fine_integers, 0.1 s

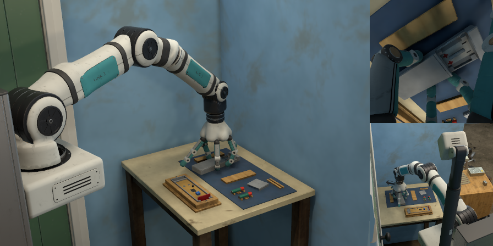R 744 94 18, 0 0 -100, -12 -99 0, 57, tips 0 -36 146, 113 -37 129, 22 30 147, -22 30 147, -113 -36 129. Camera -486 -1097 828, 63 69 -36, 72 -69 -4
74442,9403,1785,31351,-1949,5,5736,0,-3575,14631,11280,-3703,12905,2194,3022,14656,-2166,2993,14655,-11288,-3648,12921

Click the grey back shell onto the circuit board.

74439,9380,1788,31352,-1981,5,3793,0,-2963,14571,11190,-3653,12971,1745,2327,14560,-1765,2412,14649,-11262,-3660,12915
